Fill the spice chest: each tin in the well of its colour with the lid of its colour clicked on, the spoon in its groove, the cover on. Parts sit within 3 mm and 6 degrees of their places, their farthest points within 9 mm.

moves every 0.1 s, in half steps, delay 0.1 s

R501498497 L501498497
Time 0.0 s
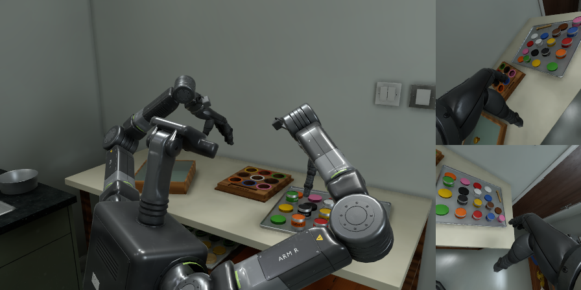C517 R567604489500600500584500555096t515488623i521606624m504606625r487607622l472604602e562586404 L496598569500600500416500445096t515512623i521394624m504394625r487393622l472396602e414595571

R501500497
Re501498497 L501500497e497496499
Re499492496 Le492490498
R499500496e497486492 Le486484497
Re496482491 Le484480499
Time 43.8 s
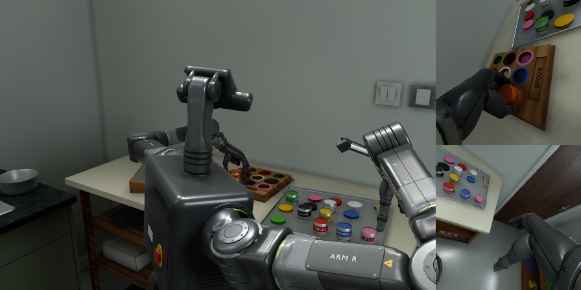C517 R595603446500600500575500566096t515488623i521606624m504606625r487607622l472604602e574579354 L513648629500600500401500487041t512480624i524424626m505423625r490457556l478458551e431602578

L507466495t500503500i500497500m500498500
L528450484t501510500i500493500m501492500r500502504l500501503
L555446470500498500500t502509500i500494500m501492500r500501503
L584460456500496500500t503506500m501496500r500502507l501502506
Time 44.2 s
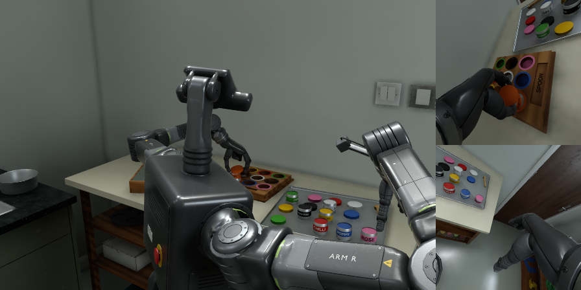C517 R595603446500600500575500566096t515488623i521606624m504606625r487607622l472604602e574579354 L516641627500600500401500487052t512486624i524419626m505418625r490458558l478459552e432601579

L604482448500494500500m501501500r500500504l500501503
L610496443500494500500r500500504
L612500442500494500500r500500502l500500502
L612498442500494500500r500500502
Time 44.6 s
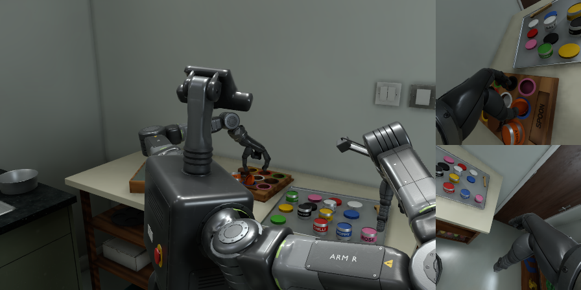C517 R595603446500600500575500566096t515488623i521606624m504606625r487607622l472604602e574579354 L533638618500600500401500483058t515490624i524417626m506416625r490459562l478460556e441598583

L610498443500494500500r500500502
L610498441502494499500l501500502e581476518
L610498441502494499500r500501501e586472514
L610494441r500501501e596472507
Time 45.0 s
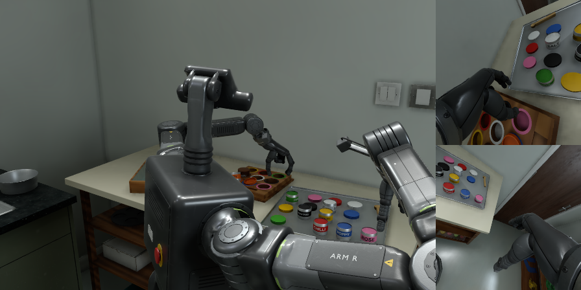C517 R595603446500600500575500566096t515488623i521606624m504606625r487607622l472604602e574579354 L558638606499600500402499479058t515490624i524417626m506417625r490459565l478461559e456594587

L610498443500494500500e598474502
L610496443499494498500e600478495
L610498443501494497500
L608498442501494497500
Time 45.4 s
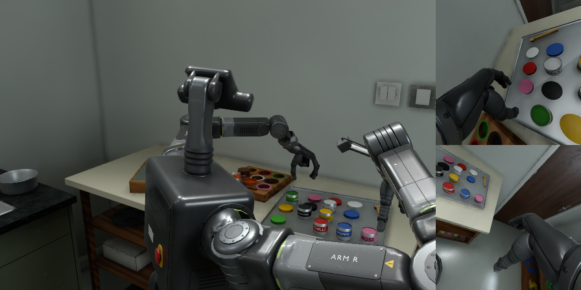C517 R596603446500600500575500566096t515488623i521606624m504606625r487607622l472604602e574579354 L580638595499600500403499475058t515490624i524417626m506417625r490460566l479461559e476589588

L604500443502492499500
L586506453500494500500
L567512463
L540516477
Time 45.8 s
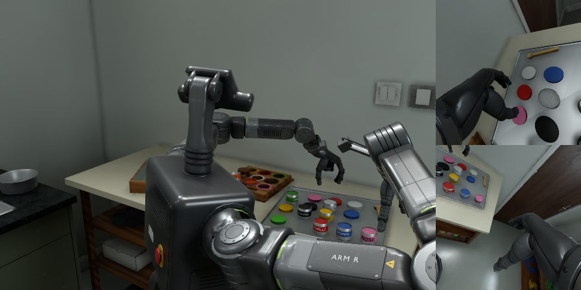C517 R596603446500600500575500566096t515488623i521606624m504606625r487607622l472604602e574579354 L599639585499600500404499471058t515490624i524417626m506417625r490460566l479461559e496587583

L521514487
L507512495
L502508499
hold
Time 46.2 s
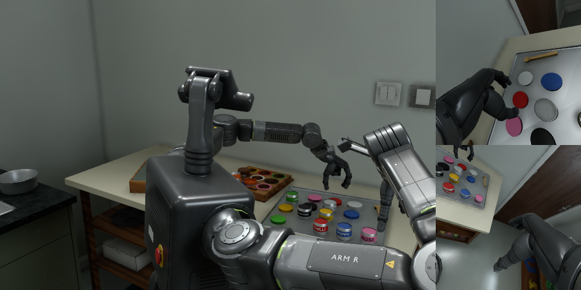C517 R595603446500600500575500566096t515488623i521606624m504606625r487607622l472604602e574579354 L604643582500600500404500471058t515490624i524417626m506417625r490460566l479461559e502588581

hold
L497498499
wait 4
L496498500
hold
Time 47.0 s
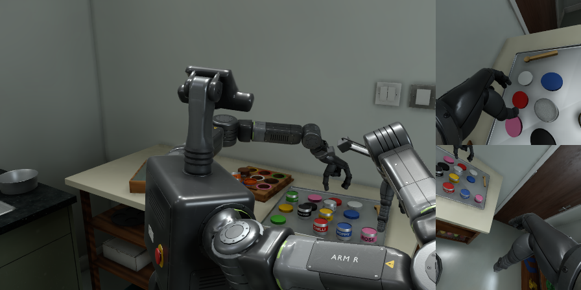C517 R596603446500600500575500566096t515488623i521606624m504606625r487607622l472604602e574579354 L604643583500600500404500472058t515490624i524417626m506417625r490460566l479461559e502589581

hold
hold
L497512499e502498499
L497530499
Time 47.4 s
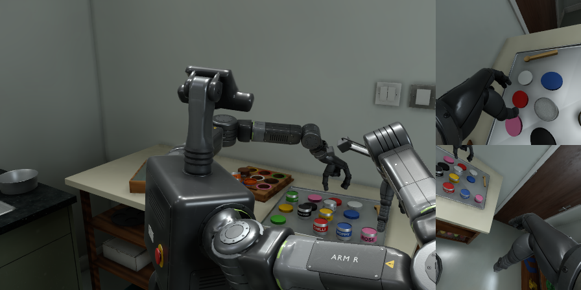C517 R595603446500600500575500566096t515488623i521606624m504606625r487607622l472604602e574579354 L604643583500600500404500471058t515490624i524417626m506417625r490460566l479461559e502589581

L497552499
L500560500
L498552501
L497532499t500496501i500502500m500503500
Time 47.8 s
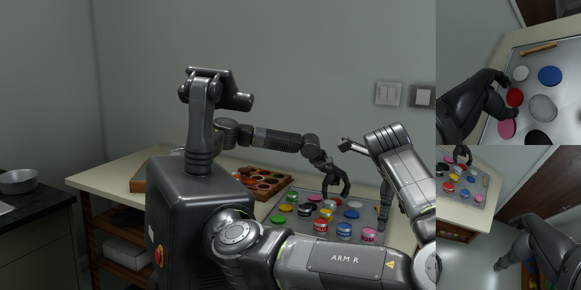C517 R596603446500600500575500566096t515488623i521606624m504606625r487607622l472604602e574579354 L604654583500600500404500472058t515490624i524417626m506417625r490460566l479461559e502592581

L499514498t500491501i500508500m500508500
Lt500488500i500512500m500512500
L497500499t500498500i500504500m500504500
Lt501496499i500499499m500500499
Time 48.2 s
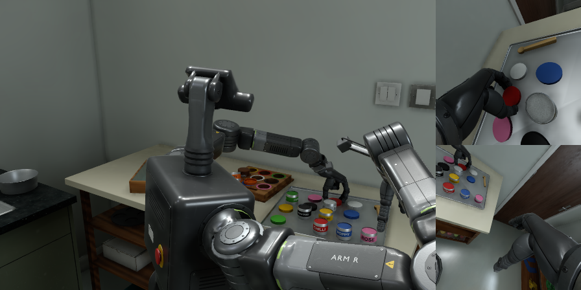C517 R595603446500600500575500566096t515488623i521606624m504606625r487607622l472604602e574579354 L604656583500600500404500472047t515485625i524423626m506422625r490460566l479461559e503594581

Lt501491499i499500500m500501499r500500497l500500498
Lt501488498i499502499m500503499
Lr500500497l501500497
Lt501488498i499506499m500507499r500500497
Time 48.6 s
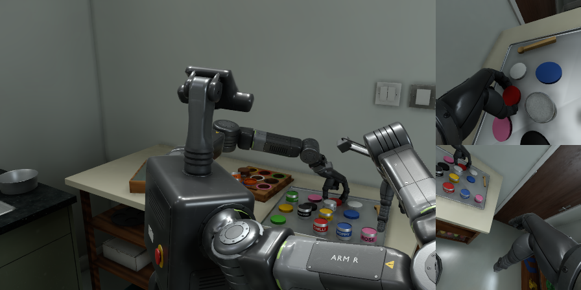C517 R595603446500600500575500566096t515488623i521606624m504606625r487607622l472604602e574579354 L603657583500600500404500472046t515483624i524422625m506422625r490460563l478460558e503594581

Ll501499498
L498492501t500489499r500500497l500500498
L497478499i500506500l500500498
L498448496r500499497l500500498
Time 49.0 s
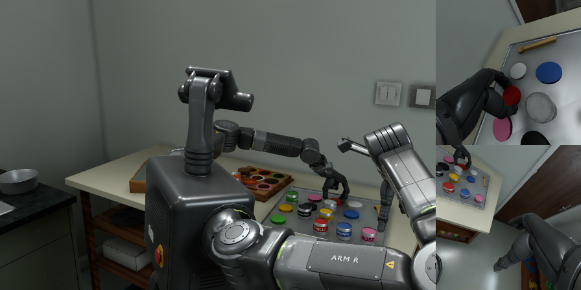C517 R596603446500600500575500566096t515488623i521606624m504606625r487607622l472604602e574579354 L603656583500600500404500472046t515483624i523422625m506422625r490460561l479460555e503594581

L497416493e493460499
L486410471r500499497l500499498e487456501
L468432435
L451464405
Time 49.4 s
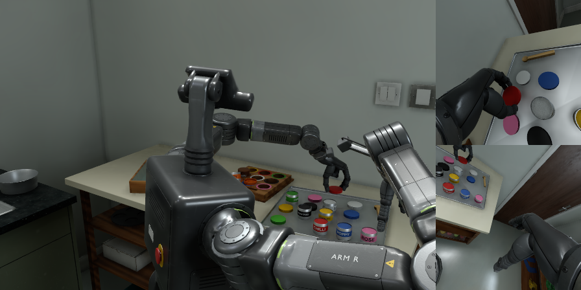C517 R595603446500600500575500566096t515488623i521606624m504606625r487607622l472604602e574579354 L602642579500600500404500471046t515483624i524423626m506423625r490459557l478459553e501587581

L446482393t501488498r500499499l500499499
L444494387
L444498387
L446498388e503484497
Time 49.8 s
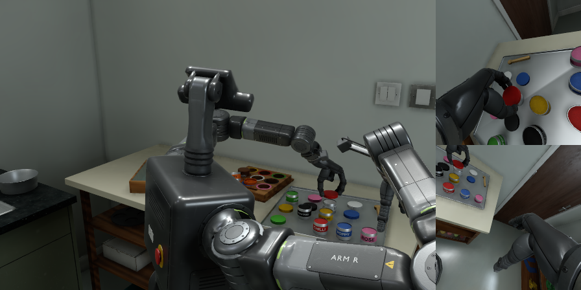C517 R595603446500600500575500566096t515488623i521606624m504606625r487607622l472604602e574579354 L593639561500600500404500471046t515483624i524423626m506422625r490458556l478458551e496584583

L446498388e512482493
L450500397e519484490
L457502414
L470502439
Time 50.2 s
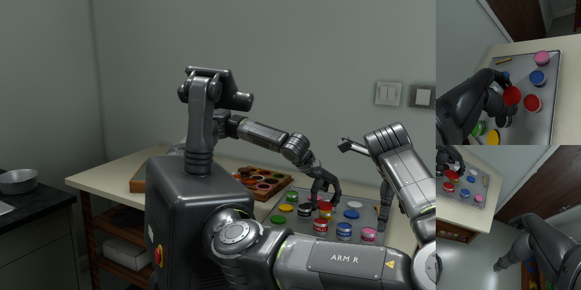C517 R596603446500600500575500566096t515488623i521606624m504606625r487607622l472604602e574579354 L582639537500600500404500471046t515483624i524422626m506422625r490458556l478458551e497582582

L479506461
L487508479
L493506490
L496504495
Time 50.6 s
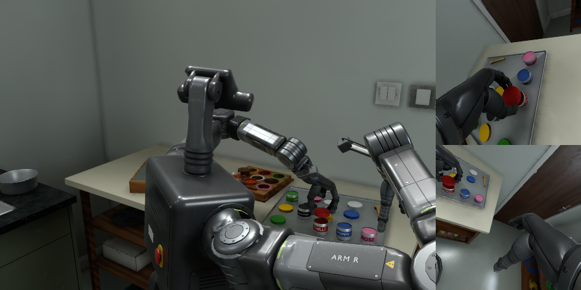C517 R596603446500600500575500566096t515488623i521606624m504606625r487607622l472604602e574579354 L578641530500600500404500471046t515483624i524422626m506422625r490458556l478458551e500581581

hold
L498500501
L498500501
hold
hold
